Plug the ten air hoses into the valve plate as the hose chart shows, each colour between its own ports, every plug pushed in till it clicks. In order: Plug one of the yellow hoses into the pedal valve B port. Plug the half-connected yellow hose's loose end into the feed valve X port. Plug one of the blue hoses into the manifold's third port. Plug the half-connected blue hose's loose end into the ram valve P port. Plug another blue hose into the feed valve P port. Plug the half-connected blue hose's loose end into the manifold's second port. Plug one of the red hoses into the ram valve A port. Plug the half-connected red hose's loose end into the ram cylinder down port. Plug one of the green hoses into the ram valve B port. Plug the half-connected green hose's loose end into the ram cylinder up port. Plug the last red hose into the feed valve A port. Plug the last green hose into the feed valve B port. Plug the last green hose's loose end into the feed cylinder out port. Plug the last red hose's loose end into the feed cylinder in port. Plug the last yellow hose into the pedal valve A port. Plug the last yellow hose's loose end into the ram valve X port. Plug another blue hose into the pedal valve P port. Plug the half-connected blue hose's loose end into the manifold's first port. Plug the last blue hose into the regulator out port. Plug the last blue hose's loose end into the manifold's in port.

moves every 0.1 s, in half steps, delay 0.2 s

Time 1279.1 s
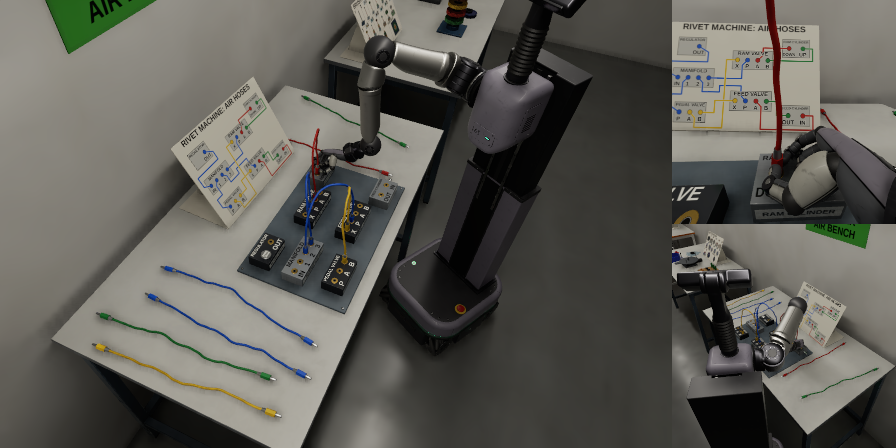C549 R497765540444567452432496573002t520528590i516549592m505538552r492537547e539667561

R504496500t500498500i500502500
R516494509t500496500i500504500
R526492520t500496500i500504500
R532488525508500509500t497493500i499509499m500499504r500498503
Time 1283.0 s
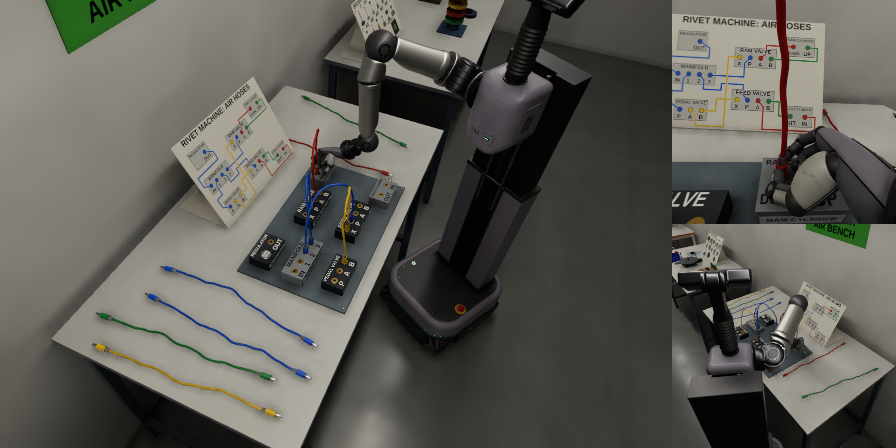C549 R495763539448571452432500573002t515528590i516549592m505536559r492534552e540663562

Ri506474478r500500498
Rm500500497r500500498
hold
Ri506474477m500500498r500501498
hold
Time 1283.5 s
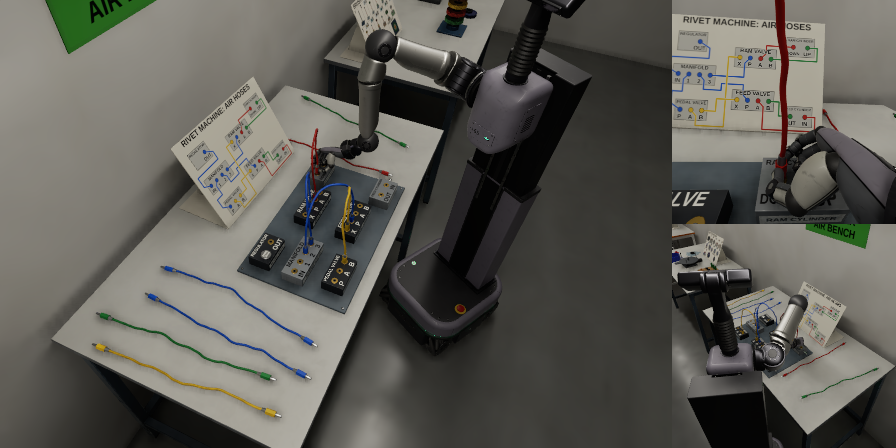C549 R496763539448571452432500573002t515529591i515549592m506536554r492534549e540663562

R503502499501500503500
R503506499502500504500m500501499r500501499
R504506500
hold
R503506499
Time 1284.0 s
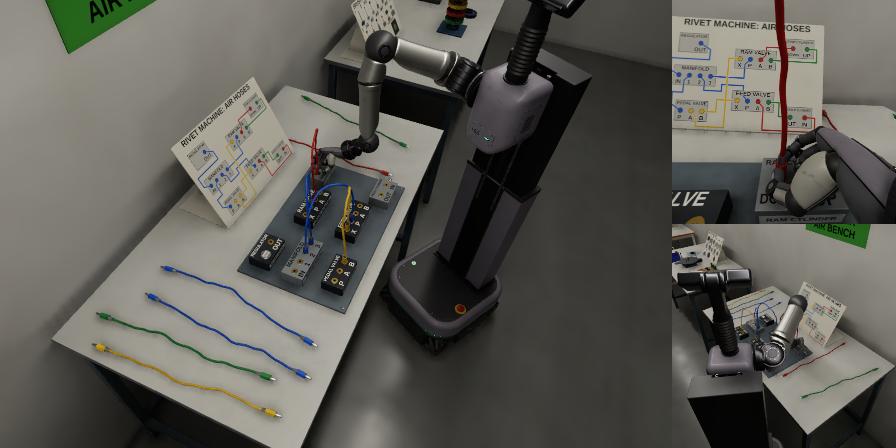C549 R496763539447570453432497573002t515529591i516549592m505537553r492535548e540664561

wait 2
R502514501501486498500
R503522502501470498500
R502524504501456498500
R502522504501452498500
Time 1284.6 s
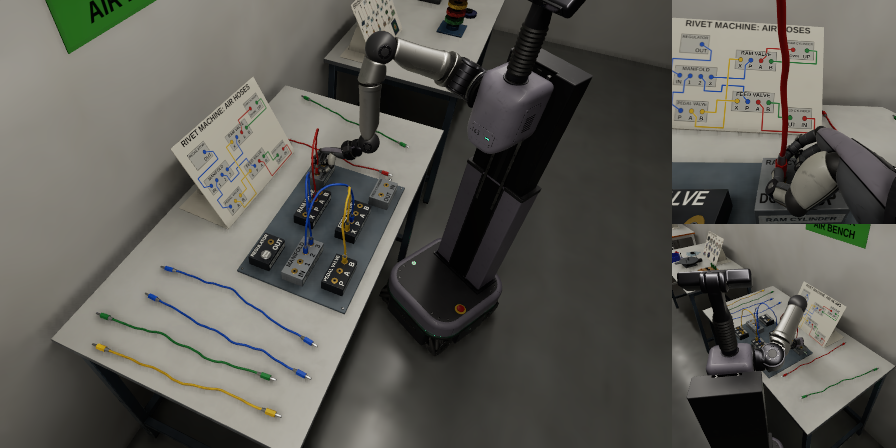C549 R496763539448570451429497571002t516529590i516550592m505537553r492536547e540664562

R501518503501450498500
R502516501501456498500
R503512499501482498500
R504510500501512498500
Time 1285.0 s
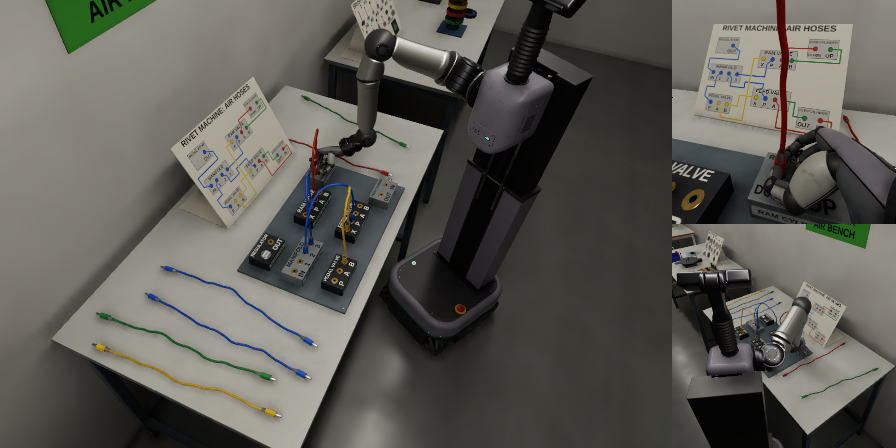C549 R496765539465570438412497547002t519529590i515549592m505537553r492536547e539665569

R505510499501536498500
R505510499501544498500
R507510500499534497500
hold
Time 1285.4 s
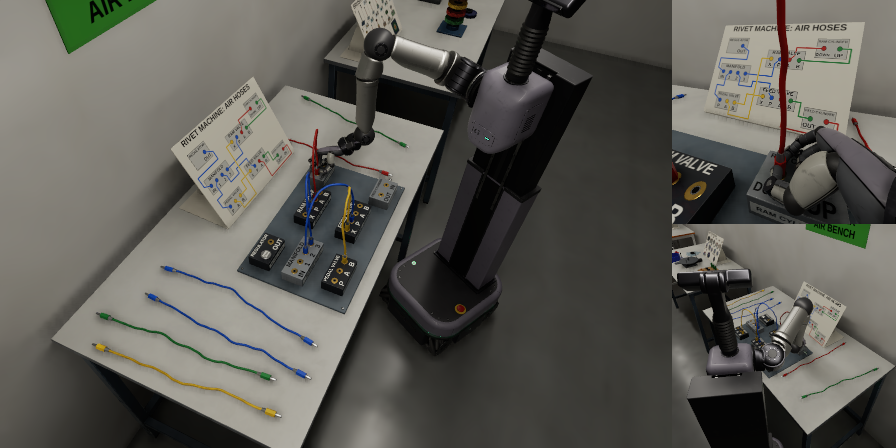C549 R496765539458570443418496557002t518529590i516550592m505537553r492536547e539665566

hold
hold
hold
R503514499501514498500
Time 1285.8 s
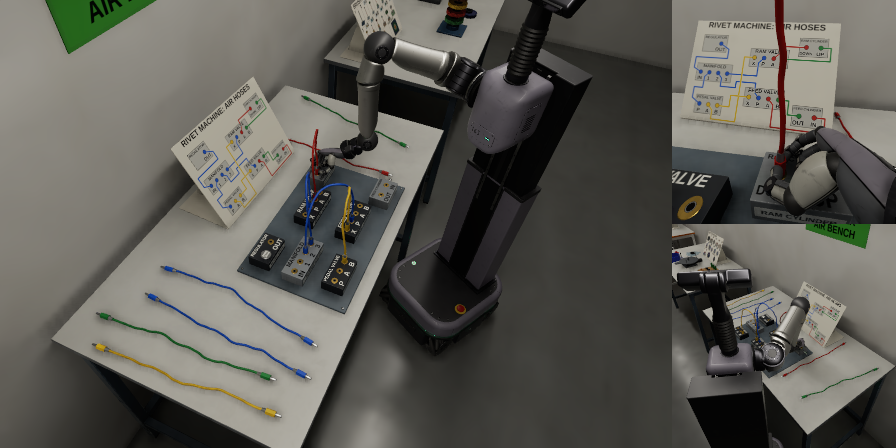C549 R496765539453570446422497563002t518529590i516550592m505537553r492536547e539666564

R503518499501526498500
R503518499501526498500
hold
R502518501
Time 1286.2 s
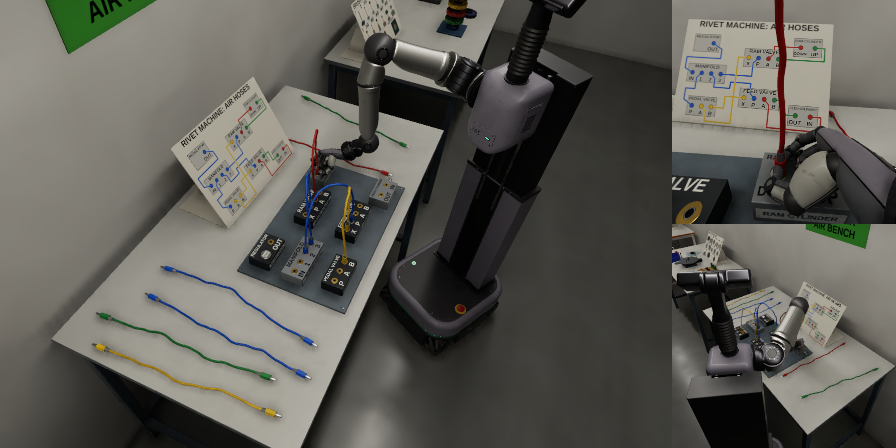C549 R496765539448570451429496570002t518529590i516550592m505537553r492536547e539667562

R502518501500504496500
hold
hold
hold
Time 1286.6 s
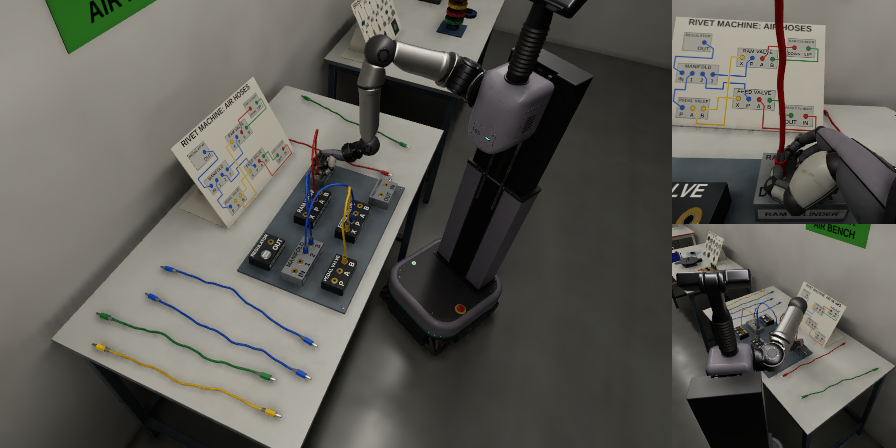C549 R496765539446570452431496572002t518529590i516550592m505537553r492536547e539667561

R502510501500500500500t500514492i502484490
R503502499t499500500i500499500
R501498498t500499500i500501500
R503496499500500500500t499497500i499503500
R513492510t500496500i500504500
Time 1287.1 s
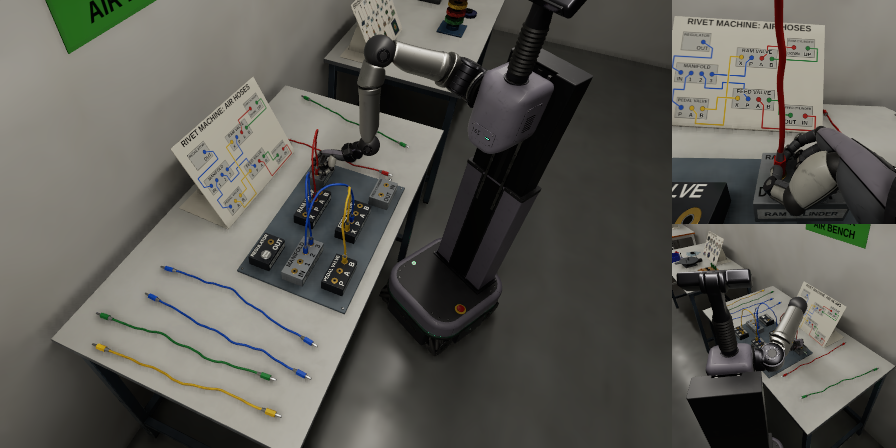C549 R496765539446570452431496572002t518529590i516550593m505537553r492536547e539666561

R526490520502500504500t499492501i499508499m500500502r500499502
R531488527510500510500t498493501i499507499m500500505r500499504
R529486526517500519500t497496500r500499505
R524486519524500523500t497499500i499501500m500500505r500499505e502514462
